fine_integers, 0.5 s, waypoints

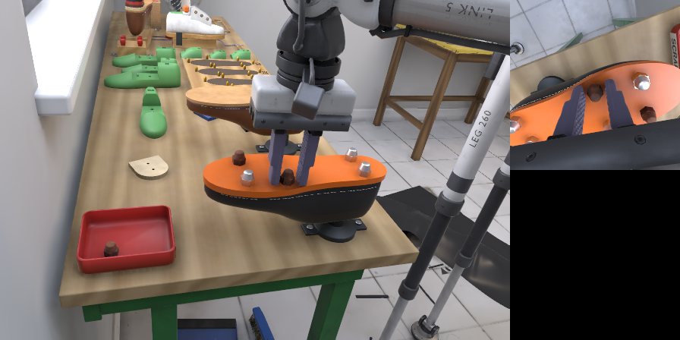R 699 -126 128, 0 0 -100, 89 -45 0, 25. Camera 998 188 395, -52 -67 -53, -82 56 10
69897,-12579,12824,26717,16512,17,2518

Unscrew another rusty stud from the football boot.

69890,-12581,12835,31404,-710,37,2518
